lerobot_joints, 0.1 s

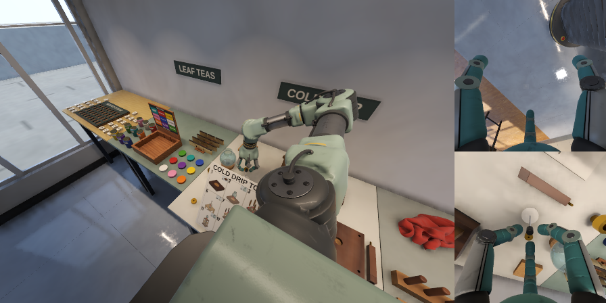R joints 65 97 -96 111 101 -71 38, 263 -549 106, 0 0 -100, 100 -6 0, 30, tips 0 -23 146, 20 11 147, -20 11 147. L joints 110 26 68 127 33 109 79, 95 538 373, 0 0 -100, 0 -100 0, 142, tips 0 82 147, 71 -41 147, -71 -41 147. Torso joints 416. Base. Head -57 43. Camera 69 -70 696, 40 -61 -69, -84 -55 0
{"right_j1.pos": 65.3, "right_j2.pos": 97.4, "right_j3.pos": -96.2, "right_j4.pos": 110.7, "right_j5.pos": 101.0, "right_j6.pos": -70.9, "right_j7.pos": 38.2, "right_grip.pos": 21, "right_thumb_x.pos": 0.0, "right_thumb_y.pos": -23.0, "right_thumb_z.pos": 146.5, "right_index_x.pos": 19.7, "right_index_y.pos": 11.4, "right_index_z.pos": 146.5, "right_middle_x.pos": -20.0, "right_middle_y.pos": 11.5, "right_middle_z.pos": 146.8, "left_j1.pos": 109.9, "left_j2.pos": 25.5, "left_j3.pos": 67.6, "left_j4.pos": 126.7, "left_j5.pos": 32.7, "left_j6.pos": 109.0, "left_j7.pos": 79.3, "left_grip.pos": 100, "left_thumb_x.pos": 0.0, "left_thumb_y.pos": 82.0, "left_thumb_z.pos": 146.6, "left_index_x.pos": 71.1, "left_index_y.pos": -41.1, "left_index_z.pos": 146.5, "left_middle_x.pos": -71.1, "left_middle_y.pos": -41.0, "left_middle_z.pos": 146.5, "t1.pos": 416.2, "forward.pos": 0.0, "left.pos": 0.0, "turn_left.pos": 0.0, "pan.pos": -56.8, "tilt.pos": 43.2}

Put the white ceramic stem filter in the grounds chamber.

{"right_j1.pos": 64.2, "right_j2.pos": 96.4, "right_j3.pos": -97.6, "right_j4.pos": 109.7, "right_j5.pos": 99.1, "right_j6.pos": -68.1, "right_j7.pos": 37.7, "right_grip.pos": 21, "right_thumb_x.pos": 0.0, "right_thumb_y.pos": -22.6, "right_thumb_z.pos": 146.2, "right_index_x.pos": 20.1, "right_index_y.pos": 11.2, "right_index_z.pos": 146.1, "right_middle_x.pos": -20.0, "right_middle_y.pos": 11.8, "right_middle_z.pos": 146.1, "left_j1.pos": 109.9, "left_j2.pos": 25.6, "left_j3.pos": 67.6, "left_j4.pos": 126.7, "left_j5.pos": 32.7, "left_j6.pos": 109.0, "left_j7.pos": 79.3, "left_grip.pos": 100, "left_thumb_x.pos": 0.0, "left_thumb_y.pos": 82.0, "left_thumb_z.pos": 146.6, "left_index_x.pos": 71.1, "left_index_y.pos": -41.1, "left_index_z.pos": 146.5, "left_middle_x.pos": -71.1, "left_middle_y.pos": -41.0, "left_middle_z.pos": 146.5, "t1.pos": 416.2, "forward.pos": 0.1, "left.pos": 0.0, "turn_left.pos": 0.0, "pan.pos": -56.7, "tilt.pos": 43.2}
